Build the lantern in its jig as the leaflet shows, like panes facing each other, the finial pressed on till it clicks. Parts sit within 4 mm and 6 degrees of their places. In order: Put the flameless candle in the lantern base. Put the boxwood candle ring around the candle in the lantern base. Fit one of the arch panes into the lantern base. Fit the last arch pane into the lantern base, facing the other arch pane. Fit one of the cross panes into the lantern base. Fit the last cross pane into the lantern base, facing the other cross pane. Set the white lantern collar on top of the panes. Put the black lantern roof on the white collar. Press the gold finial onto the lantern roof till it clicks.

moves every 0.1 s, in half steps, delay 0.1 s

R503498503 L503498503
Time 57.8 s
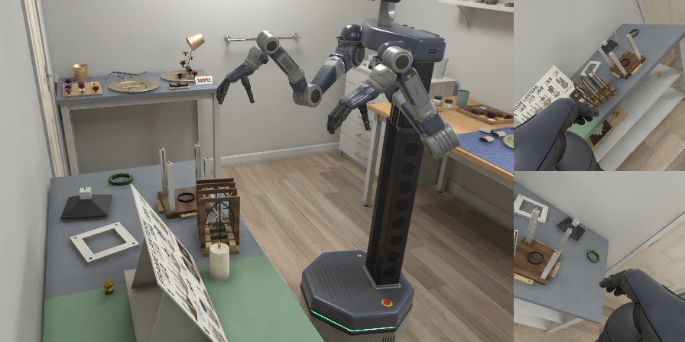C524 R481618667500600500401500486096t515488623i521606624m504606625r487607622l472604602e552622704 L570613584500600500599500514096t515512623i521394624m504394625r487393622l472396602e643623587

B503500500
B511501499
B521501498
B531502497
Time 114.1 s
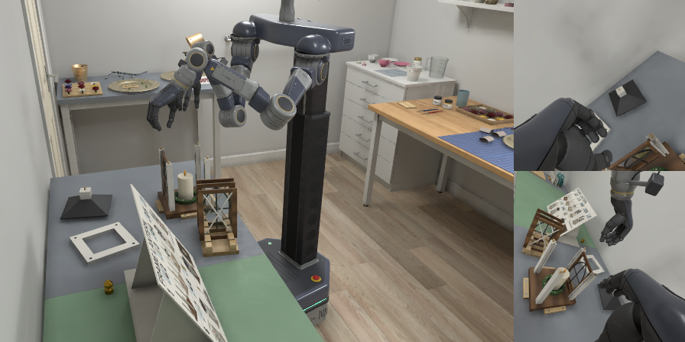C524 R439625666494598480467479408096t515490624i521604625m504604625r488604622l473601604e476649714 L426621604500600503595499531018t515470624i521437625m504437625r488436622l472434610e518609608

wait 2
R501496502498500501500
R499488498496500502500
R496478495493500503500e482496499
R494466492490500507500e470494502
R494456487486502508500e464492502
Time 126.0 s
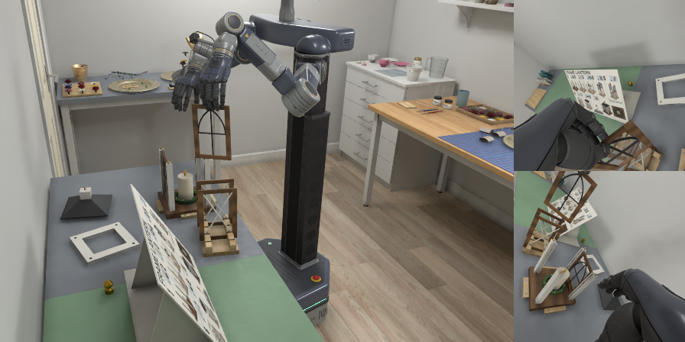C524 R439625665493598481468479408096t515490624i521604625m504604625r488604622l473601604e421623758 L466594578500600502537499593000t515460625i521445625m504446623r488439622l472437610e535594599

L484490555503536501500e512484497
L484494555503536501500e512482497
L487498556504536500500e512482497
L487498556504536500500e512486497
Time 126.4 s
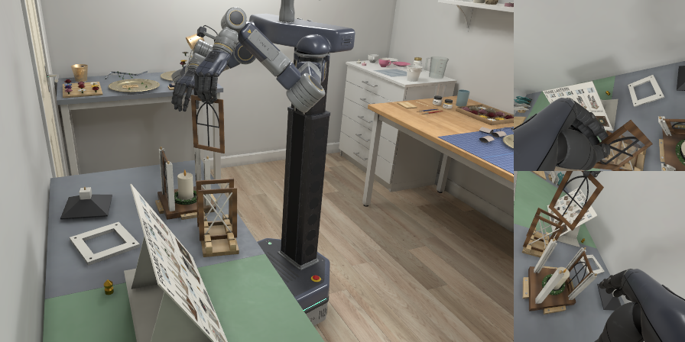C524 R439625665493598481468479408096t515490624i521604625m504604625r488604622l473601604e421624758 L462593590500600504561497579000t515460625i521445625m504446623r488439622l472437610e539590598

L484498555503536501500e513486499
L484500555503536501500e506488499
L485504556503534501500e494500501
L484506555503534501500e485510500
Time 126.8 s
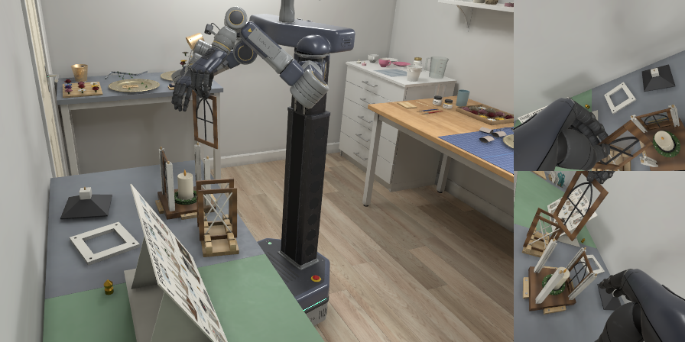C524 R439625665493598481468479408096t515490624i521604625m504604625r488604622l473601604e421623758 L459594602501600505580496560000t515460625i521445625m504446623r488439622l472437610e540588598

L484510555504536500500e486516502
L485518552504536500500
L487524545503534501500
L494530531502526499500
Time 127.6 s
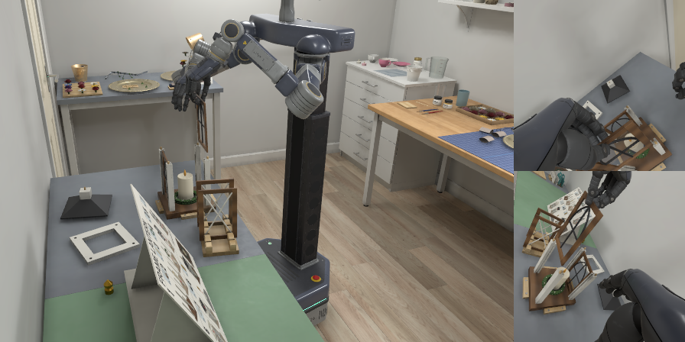C524 R439625665493598481468479408096t515490624i521604625m504604625r488604622l473601604e421624758 L455602615504600508596494528000t515460625i521445625m504446623r488439622l472437610e537597599

hold
L501510506496500502500
L501522508494500502500
L502518506
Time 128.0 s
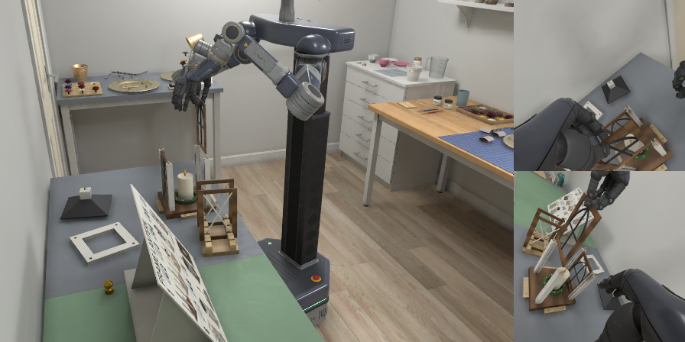C524 R439625665493598481468479408096t515490624i521604625m504604625r488604622l473601604e421624758 L455605615502600506596496528000t515460625i521445625m504446623r488439622l472437610e538599599

hold
hold
hold
hold
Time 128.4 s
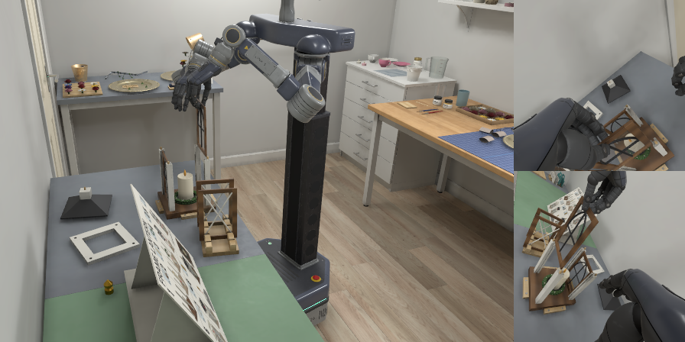C524 R439625665493598481468479408096t515490624i521604625m504604625r488604622l473601604e421624758 L455606615502600505596496528000t515460625i521445625m504446623r488439622l472437610e539599599

hold
L502502504
L503506503
L503508503
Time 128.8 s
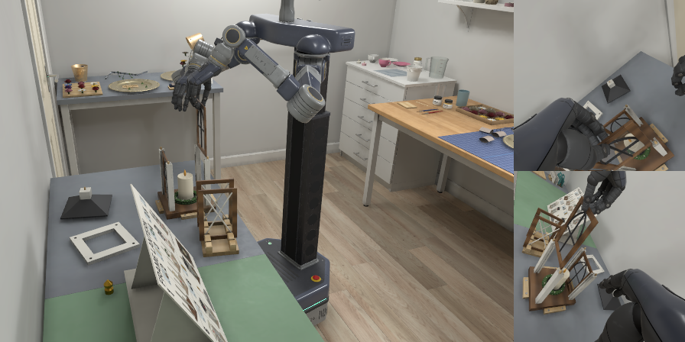C524 R439625665493598481468479408096t515490624i521604625m504604625r488604622l473601604e421624758 L455607615502600506596496528000t515460625i521445625m504446623r488439622l472437610e539600599

L501508502
L501504502
hold
hold
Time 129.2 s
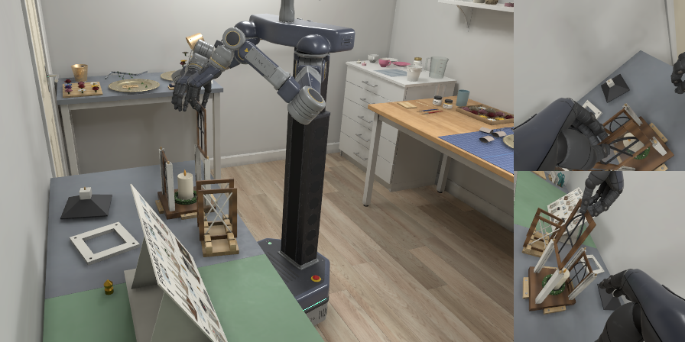C524 R439625665493598481468479408096t515490624i521604625m504604625r488604622l473601604e421624758 L455608615502600505596496528000t515460625i521445625m504446623r488439622l472437610e539601599

L501522502
L501548502501498502500e515530504
L503560501
L503564501
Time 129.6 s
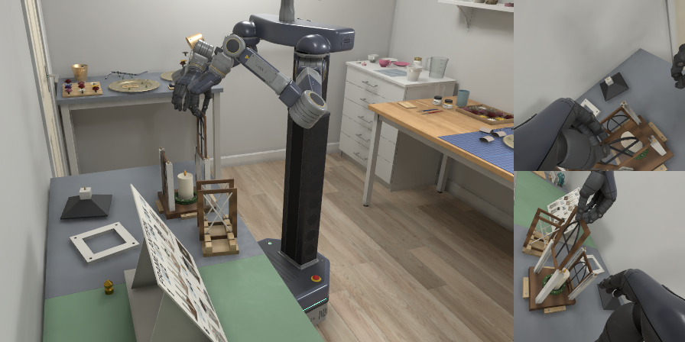C524 R439625665493598481468479408096t515490624i521604625m504604625r488604622l473601604e421623758 L455616615502600506596497529000t515460625i521445625m504446623r488439622l472437610e542607600

L501574502
L501582502
L501584502e522550517
L502582504e523544518
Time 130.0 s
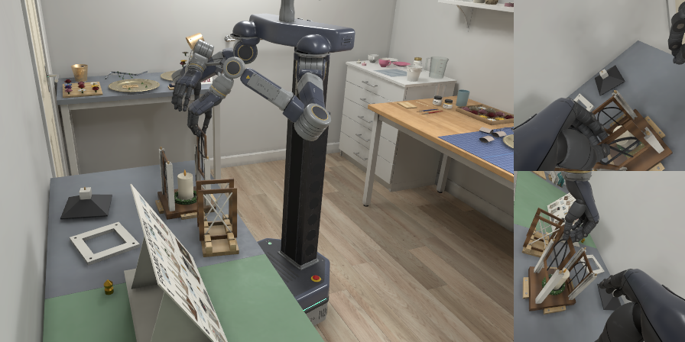C524 R439625665493598481468479408096t515490624i521604625m504604625r488604622l473601604e421624758 L455634615502600506596497529000t515460625i521445625m504446623r488439622l472437610e547618603

L503570503e519540518
L503556501e512532517
L501542502
L501528502
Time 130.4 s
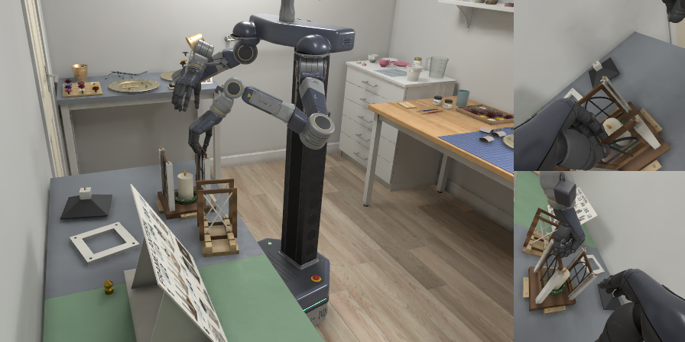C524 R439625665493598481468479408096t515490624i521604625m504604625r488604622l473601604e421624758 L455648615502600506596497529000t515460625i521445625m504446623r488439622l472437610e550626607

L502514504
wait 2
Lt499497499i500505499m500504499
Lt500499500i500502500m500501500
Lt500501500i500499500m500499500r500499500l500499500
Lt500501500i500498500m500498500r500497500l500497500
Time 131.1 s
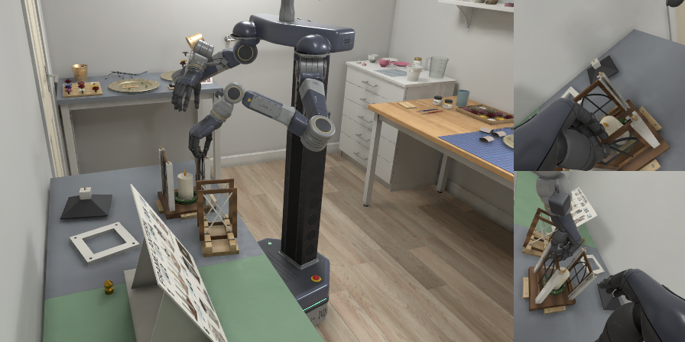C524 R439625665493598481468479408096t515490624i521604625m504604625r488604622l473601604e421624758 L455649615502600506596497529003t515462625i521444625m504445624r488439622l472436610e551627608

Lt500502499i500496499m500497499r500496500l500496500
Lt500504500i500496500m500496500r500495500l500495500
Lt500508500i500493500m500492501r500496500
Li500496501m500495502r500499500l500500499
Lt500504499i500498500r500502500l500502500
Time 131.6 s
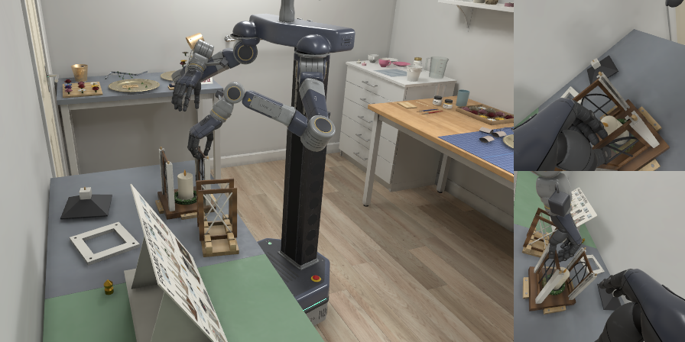C524 R439625665493598481468479408096t515490624i521604625m504604625r488604622l473601604e421624758 L455649615502600506596497529014t515468625i521438625m504438624r488433622l472431610e551627608

hold
hold
hold
L501496502
L501484502
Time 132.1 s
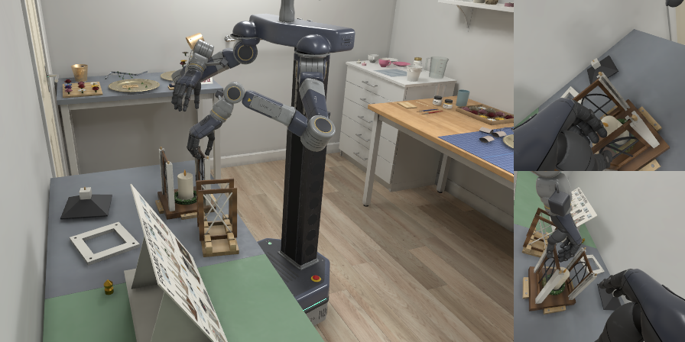C524 R439625665493598481468479408096t515490624i521604625m504604625r488604622l473601604e421624758 L455649615502600506596497529018t515470624i521437625m504437625r488436622l472434610e551627608

L501466502
L501446502
L503432501
L503422501e480450478
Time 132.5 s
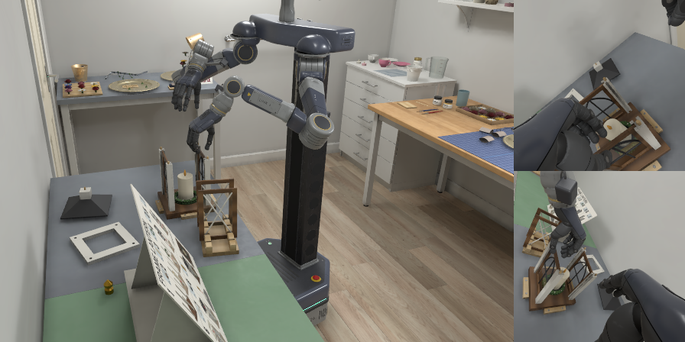C524 R439625665493598481468479408096t515490624i521604625m504604625r488604622l473601604e421624758 L455641615502600506596497529018t515470624i521437625m504437625r488436622l472434610e548622605

L501420502e478448479
L501434502m500499500e480456485
L502452504
L501474502
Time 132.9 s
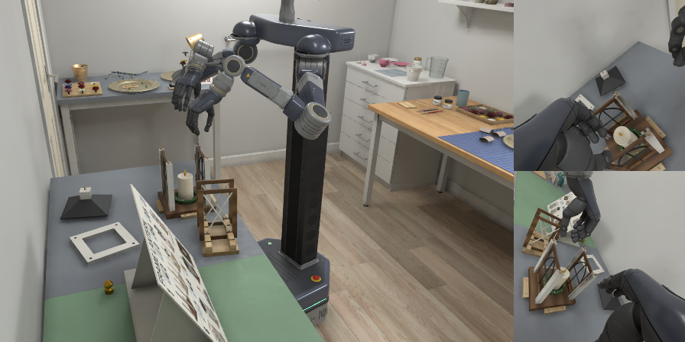C524 R439625665493598481468479408096t515490624i521604625m504604625r488604622l473601604e421624758 L455625615502600506596497529018t515470624i521437625m504437625r488436622l472434610e544612601

hold
hold
hold
B501502499
B503509496
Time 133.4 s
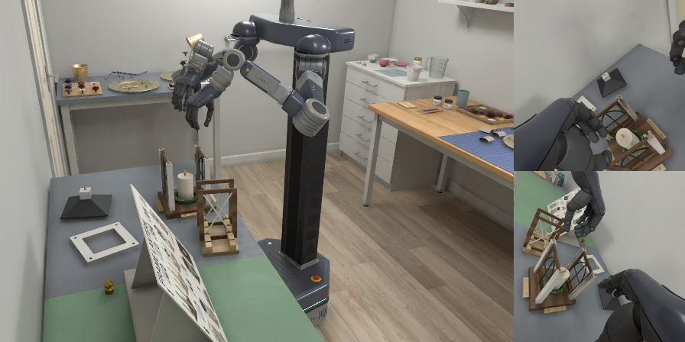C524 R439625665493598481468479408096t515490624i521604625m504604625r488604622l473601604e421624758 L455623615502600506596497529018t515470624i521437625m504436625r488436622l472434610e544611601

B506519492
B510529488
B514537484
B517545480
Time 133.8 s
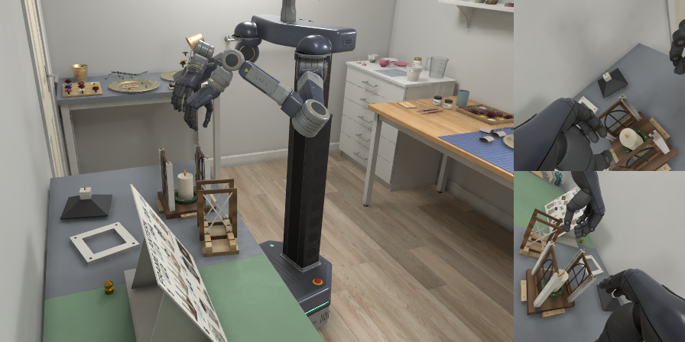C524 R440625659492598480465479409096t515490624i521604625m504604625r488604622l473601604e426623750 L454623609502600505596497527018t515470624i521437625m504436625r488436622l472434610e543612589

B519551477
B520556475
L504498503 B522559474
B523561473
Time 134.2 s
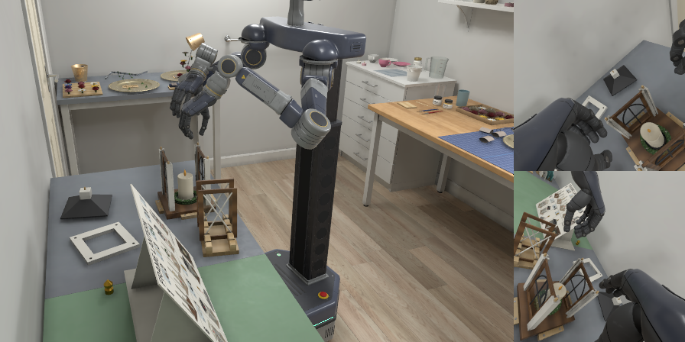C524 R442625642491598481459479411096t515490624i521604625m504604625r488604622l473601604e434624733 L452624590502600506598497520018t515470624i521437625m504436625r488436622l472434610e539611564

B523562473
B522562473
B522559474
B521555476
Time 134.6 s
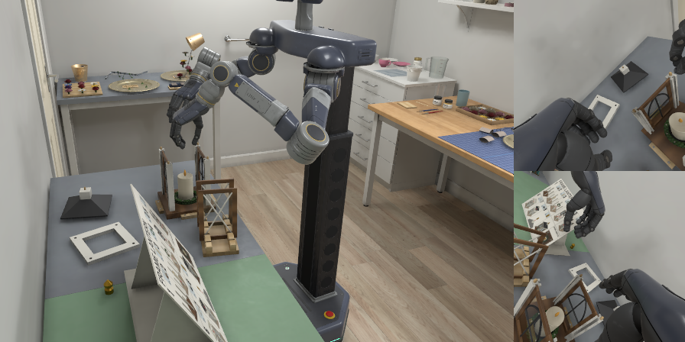C524 R443625621489598482451479415096t515490624i521604625m504604625r488604622l473601604e443624713 L449624569503600506599497511018t515470624i521437625m504436625r488436622l472434610e533611536

B518549478
B515543481
B513535484
R503498508 B510527488
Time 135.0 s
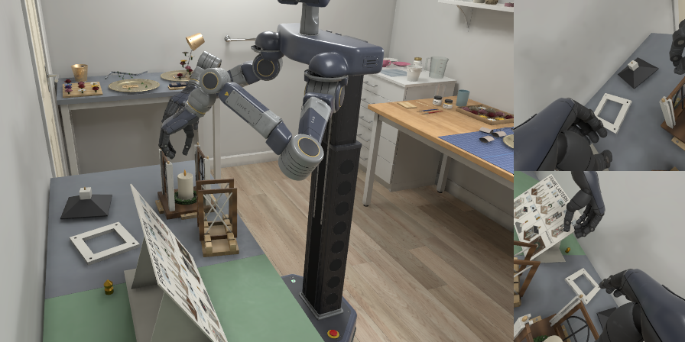C524 R442625606488598483446480418096t515490624i521604625m504604625r488604622l473601604e447624699 L444624553503600506600497505018t515470624i521437625m504436625r488436622l472434610e527611516

B506517492
B502508497
hold
hold
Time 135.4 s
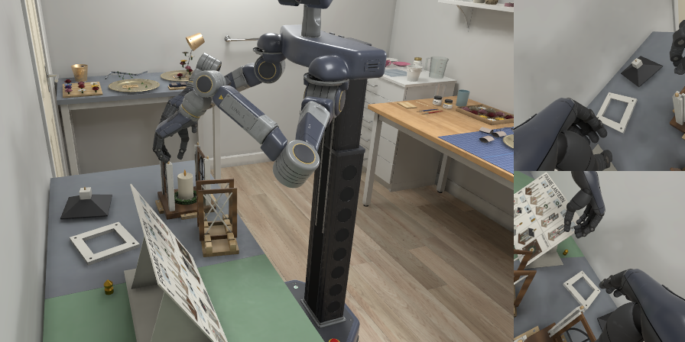C524 R441625601488598483445480419096t515490624i521604625m504604625r488604622l473601604e449624696 L443624548503600506600497503018t515470624i521437625m504436625r488436622l472434610e525611512

hold
hold
hold
hold
